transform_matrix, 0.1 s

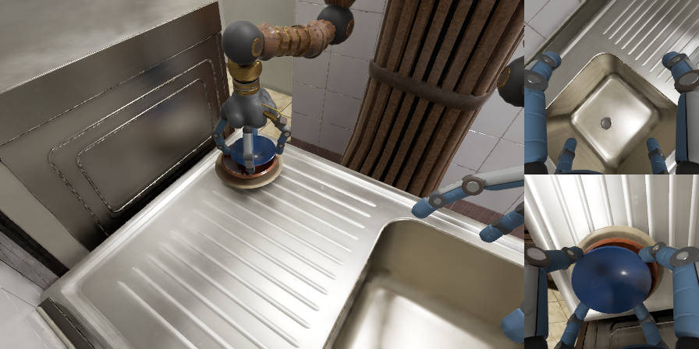R 514 -180 74, 0 0 -100, 69 -72 0, 119, tips 0 -71 179, 69 0 179, 0 67 179, -69 0 179. L 574 356 242, 50 -20 -84, 5 -96 26, 195, tips 0 110 179, 110 0 179, 0 -110 179, -110 0 179. Camera 890 276 593, -46 -51 -73, -72 70 -4
right matrix: 0.725 0.689 -0.004 0.514 0.689 -0.725 0.000 -0.180 -0.003 -0.003 -1.000 0.074; gripper: 0.119; thumb: 0.000 -0.071 0.179; index: 0.069 0.000 0.179; middle: 0.000 0.067 0.179; ring: -0.069 0.000 0.179
left matrix: 0.866 0.046 0.497 0.574 0.168 -0.965 -0.204 0.356 0.470 0.260 -0.843 0.242; gripper: 0.195; thumb: 0.000 0.110 0.179; index: 0.110 0.000 0.179; middle: 0.000 -0.110 0.179; ring: -0.110 0.000 0.179

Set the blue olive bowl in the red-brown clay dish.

right matrix: 0.725 0.689 -0.004 0.514 0.689 -0.725 0.000 -0.180 -0.003 -0.002 -1.000 0.080; gripper: 0.123; thumb: 0.000 -0.074 0.179; index: 0.071 0.000 0.179; middle: 0.000 0.070 0.179; ring: -0.071 0.000 0.179
left matrix: 0.866 0.045 0.498 0.574 0.167 -0.965 -0.203 0.356 0.471 0.260 -0.843 0.242
